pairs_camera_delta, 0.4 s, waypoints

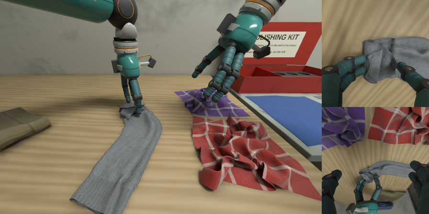R 110 -66 298, -48 74 47, 0 54 -84, 125, tips 0 -72 146, 12 71 146, -12 71 147. L -90 -18 382, -1 84 55, 46 49 -74, 57, tips 0 49 147, 12 -25 147, -12 -25 146. Base. Head 0 33. Camera 1055, 0 -84 -54

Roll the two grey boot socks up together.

R: grip=-1 thumb thumb_x=+0 thumb_y=+0 thumb_z=-1 index index_x=+0 index_y=+1 index_z=+0 middle middle_x=+0 middle_y=+0 middle_z=+0 | L: position x=-2 y=-2 z=+1 rotation rx=-1.0 ry=+0.3 rz=-0.4 grip=+6 thumb thumb_x=+0 thumb_y=+7 thumb_z=+1 index index_x=+0 index_y=+0 index_z=+0 middle middle_x=+0 middle_y=+0 middle_z=+0
